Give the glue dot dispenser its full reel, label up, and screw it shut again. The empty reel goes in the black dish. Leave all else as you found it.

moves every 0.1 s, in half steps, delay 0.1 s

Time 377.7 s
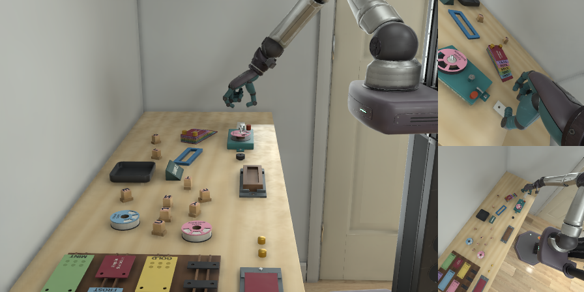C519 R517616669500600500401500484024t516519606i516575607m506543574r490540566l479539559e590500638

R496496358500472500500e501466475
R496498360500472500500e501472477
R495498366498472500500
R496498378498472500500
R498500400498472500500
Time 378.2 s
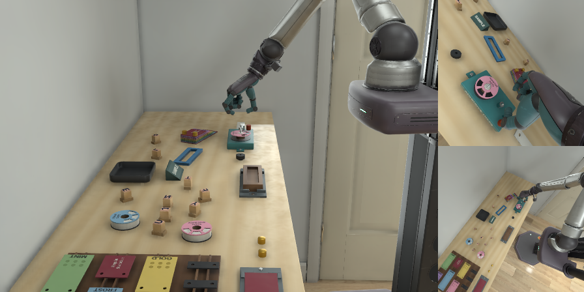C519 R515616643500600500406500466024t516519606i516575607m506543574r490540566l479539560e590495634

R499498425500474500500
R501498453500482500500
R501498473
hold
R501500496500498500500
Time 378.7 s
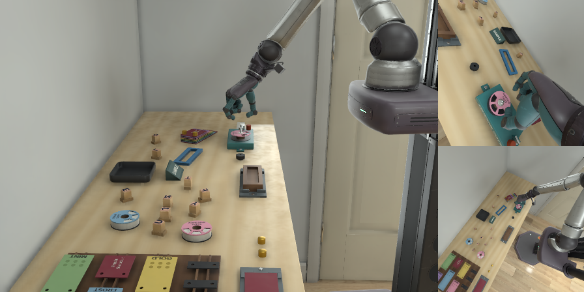C519 R515616633500600500411500455024t516519606i516575607m506543574r490540566l479539560e589494633

hold
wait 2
Rt501498504i500503506m500500504
Rt501491513i501513515m499505523
Rt502480517i503523516m499525542
Rt500473512i504523510m500549543
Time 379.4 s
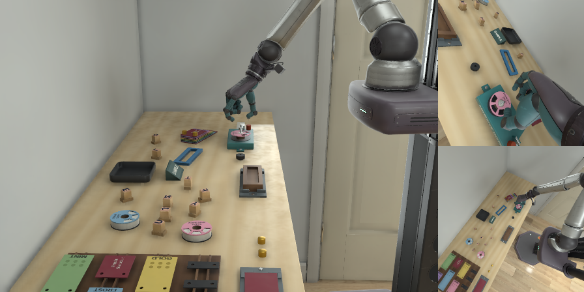C519 R515616633500600500411500455035t517514615i516584619m505544589r490540566l479539560e589494633

Rt499478504i506516502m501551527
Rt497488500i505507500m501537508
Rm501520500
hold
Rm500504500
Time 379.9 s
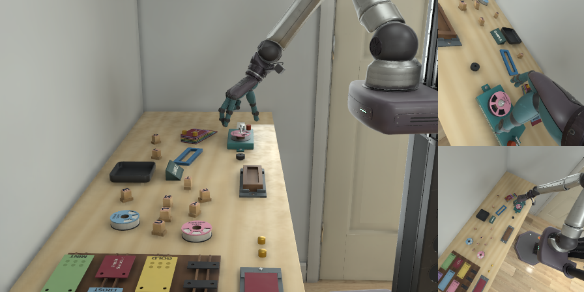C519 R515616633500600500411500455096t515488623i523605624m506604625r490540566l479539560e589494633

hold
hold
R502504498t500510501i500491501m500487500
R502512500m500488500
R502524500t500508501i500492501m500489500
R502532500t500503500m500499500
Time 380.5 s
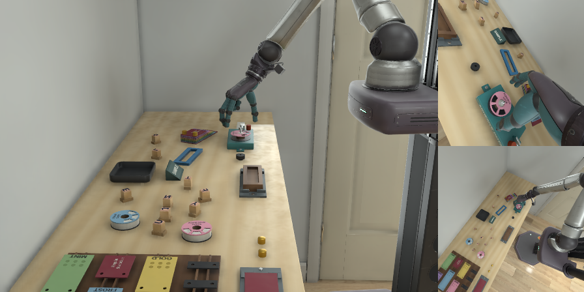C519 R515618633500600500411500455083t515498624i524596625m506595625r490540566l479539560e588495634

R502538500t500506501i500496501m500498500r500500499l500500499
R502538498t500503500i500497500r499500500l500500499
R502536500t500504500m500497500
R502530500t500500499m500499500r500500501l500500501
R502524498t500499500
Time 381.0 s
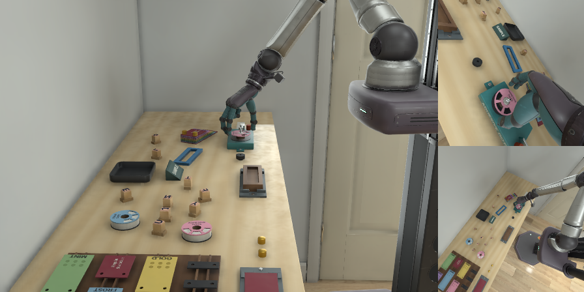C519 R515625633500600500411500455074t515503624i523592625m506592625r490540566l479539559e588501638

R502516498
hold
hold
hold
hold
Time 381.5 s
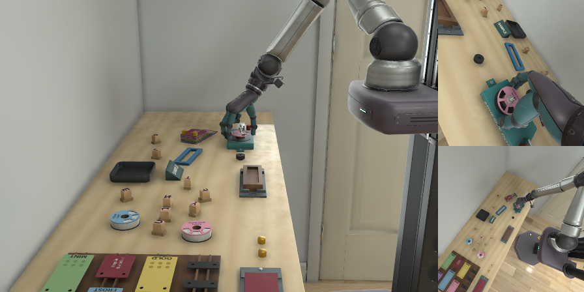C519 R515627633500600500411500455076t515501624i523592625m506592625r490540566l479539560e587503640

Rt500505500i500495500m500495500
hold
Ri500495500m500495500
Rt500504500i500495500m500495500
Rt500504500i500495500m500495500
Rt500504500i500495500m500495500
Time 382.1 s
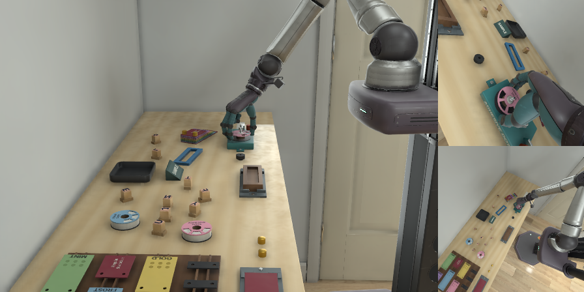C519 R515627633500600500411500455061t515508625i523584625m506584625r490540566l479539560e587503640

Rt500504500i500495500m500495500
Rt500504500i500495500m500495500
Rt500504500i500495500m500495500
Rt500499500i500501500m500495500
Rt500504500i500499500m500499500r500500499l500500499
